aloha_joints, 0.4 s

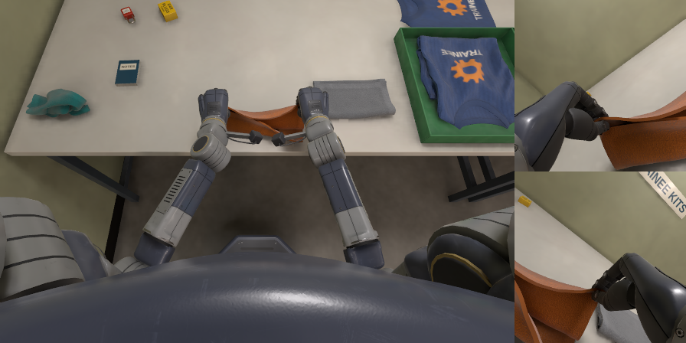R joints -15 -5 2 93 153 21 -151, 536 -127 101, 53 3 -85, 84 5 53, 0, tips 15 40 125, 21 52 126, 4 51 125, -13 47 121, -28 49 109. L joints -52 -3 27 91 128 34 -121, 532 96 101, 53 2 -85, -85 -5 -53, 0, tips 14 -37 125, 20 -52 126, 2 -48 126, -13 -47 122, -28 -49 110. Torso joints 684. Base. Head 0 69. Camera 88 0 719, 36 0 -93, 0 -100 0
[-0.909, -0.048, 0.468, 1.585, 2.238, 0.585, -2.112, 0.00, 0.014, -0.037, 0.125, 0.020, -0.052, 0.126, 0.002, -0.048, 0.126, -0.013, -0.047, 0.122, -0.028, -0.049, 0.110, -0.255, -0.081, 0.026, 1.617, 2.669, 0.368, -2.635, 0.00, 0.015, 0.040, 0.125, 0.021, 0.052, 0.126, 0.004, 0.051, 0.125, -0.013, 0.047, 0.121, -0.028, 0.049, 0.109, 0.684, 0.000, 0.000, 0.000, -0.001, 1.200]

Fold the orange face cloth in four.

[-0.844, 0.086, 0.517, 1.523, 2.444, 0.585, -2.406, 0.00, 0.019, -0.070, 0.110, 0.019, -0.034, 0.118, 0.004, -0.039, 0.121, -0.013, -0.048, 0.122, -0.028, -0.049, 0.110, -0.254, 0.043, 0.056, 1.552, 2.841, 0.471, -2.820, 0.00, 0.019, 0.071, 0.111, 0.019, 0.033, 0.118, 0.004, 0.044, 0.122, -0.013, 0.047, 0.122, -0.028, 0.049, 0.109, 0.684, 0.000, 0.000, 0.000, -0.001, 1.199]
